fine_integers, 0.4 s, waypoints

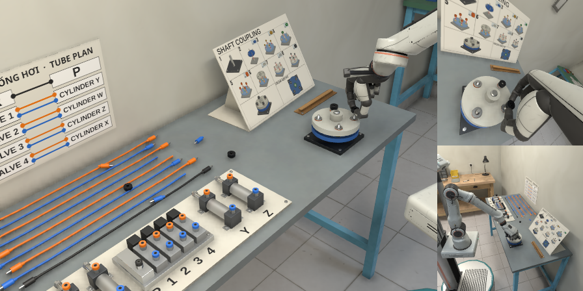R 535 31 96, 0 0 -100, 92 -40 0, 9, tips 25 45 154, 25 86 156, 9 64 89, -15 61 79, -32 60 72. Base. Camera -411 1035 880, 73 -39 -56, -50 -87 -4
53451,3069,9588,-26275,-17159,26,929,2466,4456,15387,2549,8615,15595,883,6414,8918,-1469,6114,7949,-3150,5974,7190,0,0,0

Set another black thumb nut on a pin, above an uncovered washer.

53535,3086,9083,-26275,-17160,22,0,2557,5071,15195,2645,8009,15354,885,6416,8909,-1501,6152,7933,-3089,5970,7174,13,11,0
